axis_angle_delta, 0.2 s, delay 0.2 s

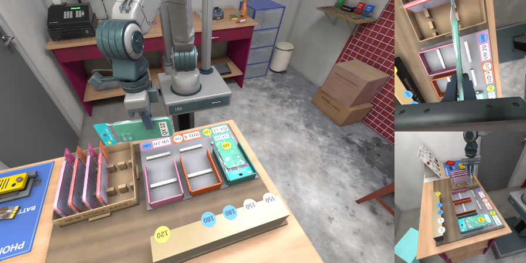R 494 -197 228, 1 5 -100, -99 15 -1, 10. Base. Camera 899 -163 595, -67 18 -73, 26 96 -1

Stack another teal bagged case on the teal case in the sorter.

position: -0.5 8.7 -1.1; rotation: 0.13 -0.13 0.98 44.5; gripper: 0.7
base: 0.0 0.0 0.0
